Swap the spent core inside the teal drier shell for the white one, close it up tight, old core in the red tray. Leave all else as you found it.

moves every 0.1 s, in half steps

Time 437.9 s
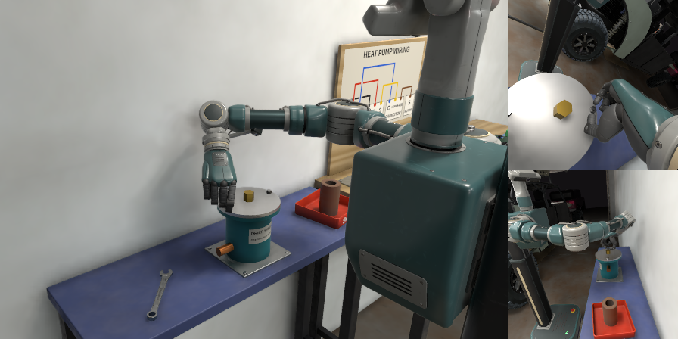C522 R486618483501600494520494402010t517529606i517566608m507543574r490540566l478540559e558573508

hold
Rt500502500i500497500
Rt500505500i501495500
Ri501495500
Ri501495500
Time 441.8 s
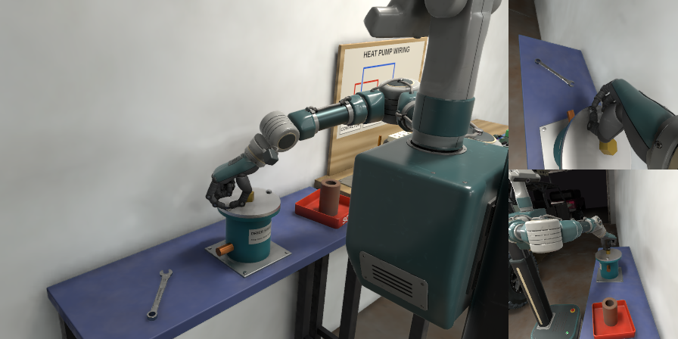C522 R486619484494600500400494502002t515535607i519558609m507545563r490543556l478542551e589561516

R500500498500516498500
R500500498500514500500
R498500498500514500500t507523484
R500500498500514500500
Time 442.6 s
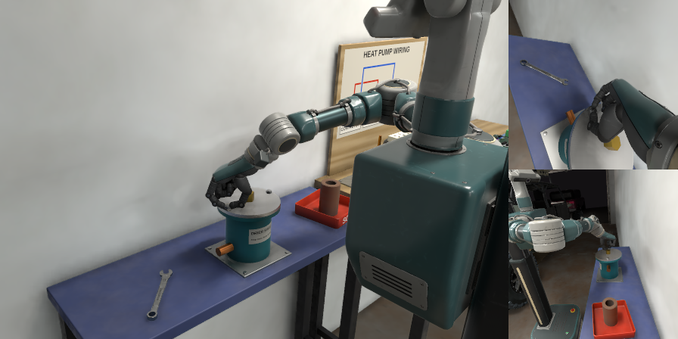C522 R486619484494600501402494518002t515535607i519558609m507545563r490543556l478542551e587561516

hold
hold
hold
R500498498502512500500
R502498500502524500500t508523484
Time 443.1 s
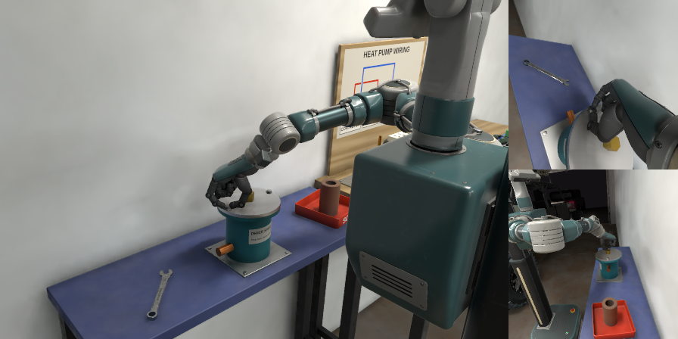C522 R486619484494600501402494518002t515535607i519558609m507545563r490543556l478542551e588562516

R502498500502532500500
R502498500502532500500
R500498498500522500500
hold
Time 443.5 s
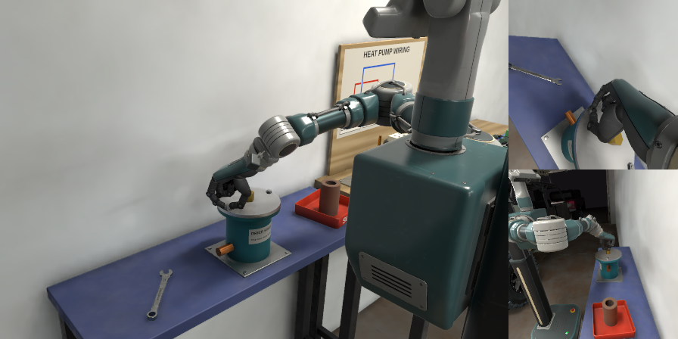C522 R486619484494600502407494535002t514535607i519558609m507545563r490543556l478542551e585562516

hold
Rt507519489i503481487
Rt503507497i501493497
Rt500499500i500501500
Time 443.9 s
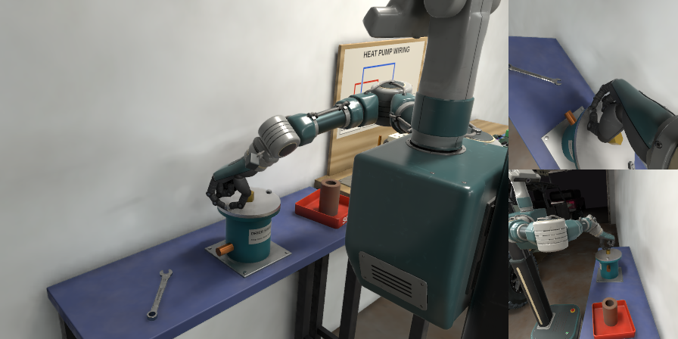C522 R486618484494600502407494536003t515534607i519558609m507545563r490543556l478542551e584562516

Rt500498500
Rt500498500i500502500
R500500498t500497500i500503500
Rt500495500i499507499m500499502r500499501l500499501
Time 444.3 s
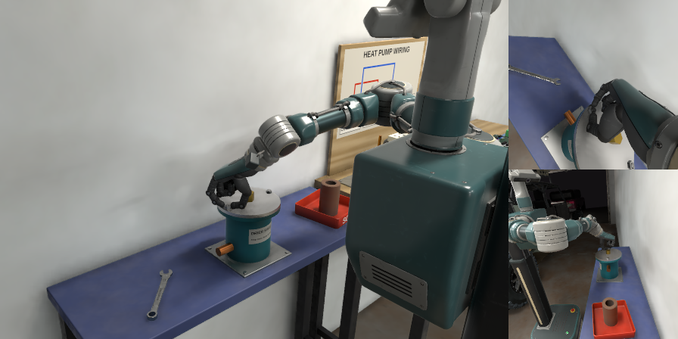C522 R486618484494600502407494537007t515531607i519561609m507545563r490543556l478542551e585562516

Rt501490500i498511499m500499505r500497503l500500503
Rt501487501i498513499m500498507r500498506l500499504
Rt500486504i497515503m500499507l501498506
Rt498485511i498515510m500500506r500500503l501498503
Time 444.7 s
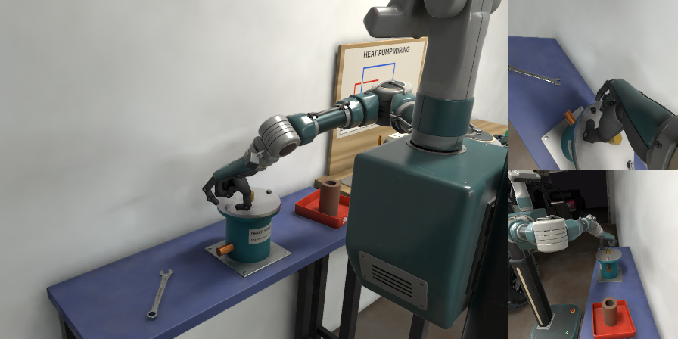C522 R486618484494600502407493537028t515518609i516579611m507543571r490540562l478540557e584562516

Rt498486511r500500502l500500502
R502506496500500498500t499485509r500500502l500500502
Rt498485505i500500501r500500502
Rt498484503r500500502
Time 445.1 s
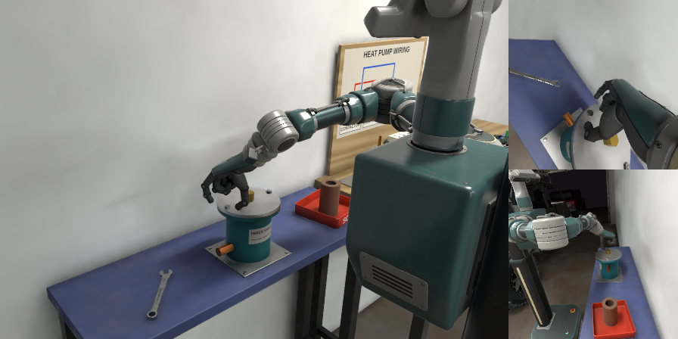C522 R485616484494600502407494537034t513516617i515586618m507544574r490540564l478540559e584561516

Rt499484502r500500502
Rt499483501l501499501
R506520499t500483500
R506514497t501484500
R506496497t503486500
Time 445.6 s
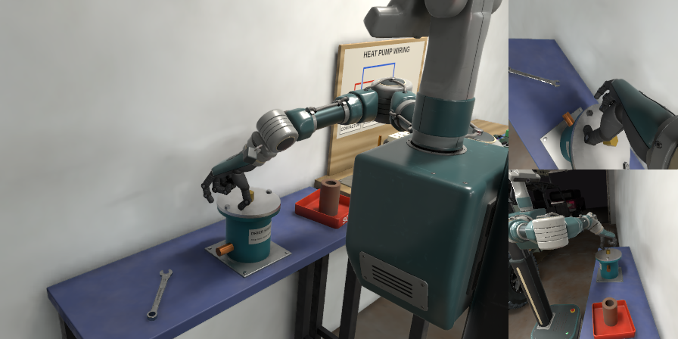C522 R485616484495600502407495537042t513508617i515586618m507544574r490540566l479539560e584561516

R507474495t503489500e510482499
R507440489502494502500t503496499e516464498
R513416479502486500500t500507500
R524422467500476498500t500509500
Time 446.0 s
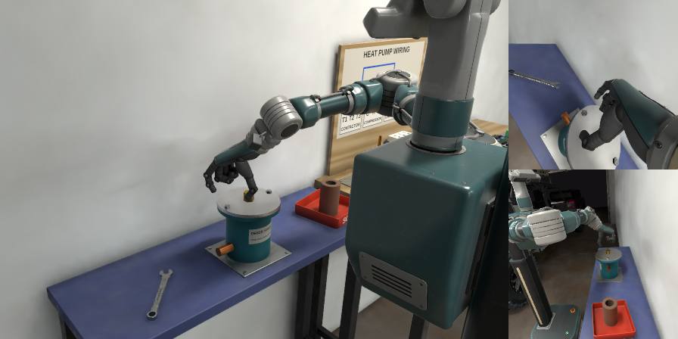C522 R488606483495600502406495533049t516500617i515586618m507544574r490540566l479539560e586555515

R532442458498466498500t499508500
R536456454498462498500
R536462454499462496500
R534466454499464496500
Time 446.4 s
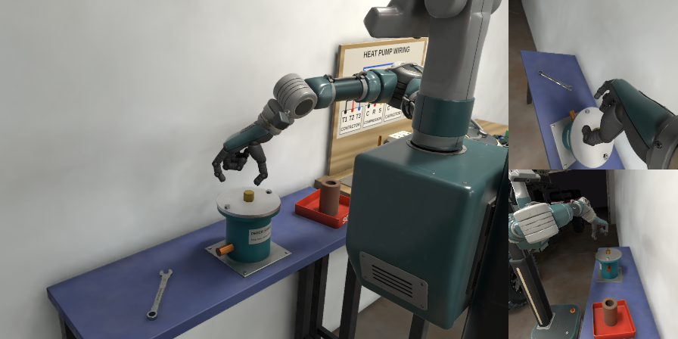C522 R495596475497600501400497509041t515508617i515586618m507544574r490540566l479539560e592551515

R532470456499466496500
R527476465499472496500
R519482474498480498500e512492498
R510490485
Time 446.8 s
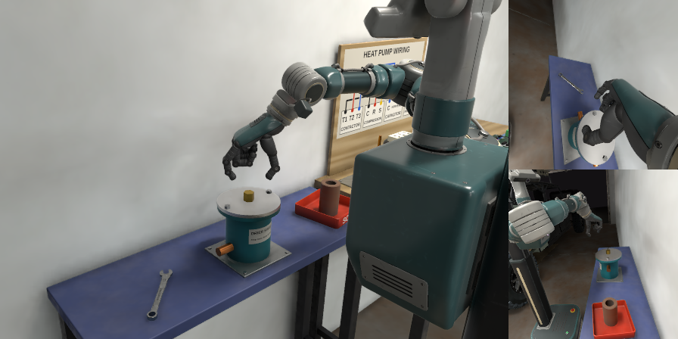C522 R501591468499600500401499489041t515508617i515586618m507544574r490540566l479539560e596550515

R503496492500496500500
hold
hold
hold
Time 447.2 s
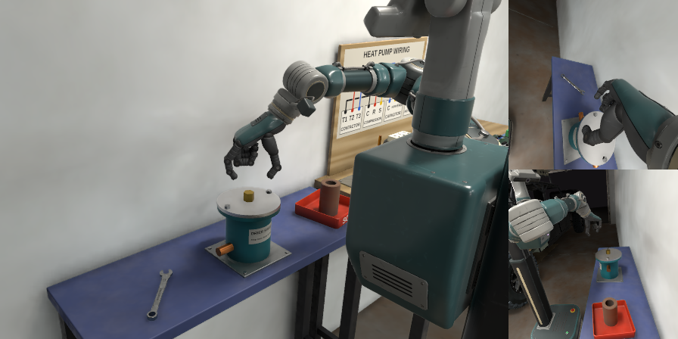C522 R501591467499600500401499487041t515508617i515586618m507544574r490540566l479539560e596549514

hold
hold
hold
hold
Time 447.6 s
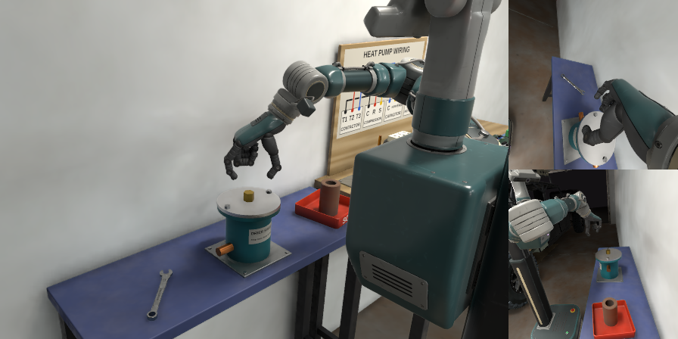C522 R501591467499600500401499488041t515508617i515586618m507544574r490540566l479539560e596549514

hold
hold
hold
hold
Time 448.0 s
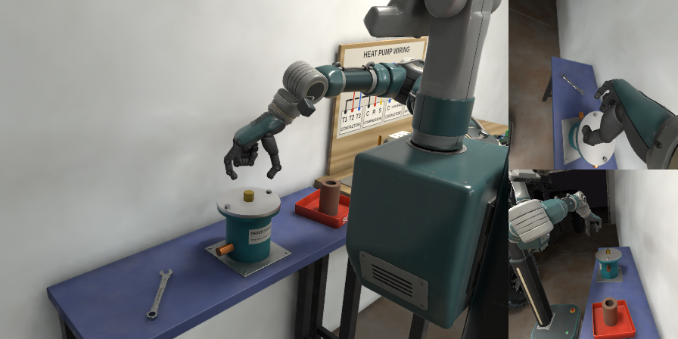C522 R501591467499600500401499488041t515508617i515586618m507544574r490540566l479539560e596549514

done
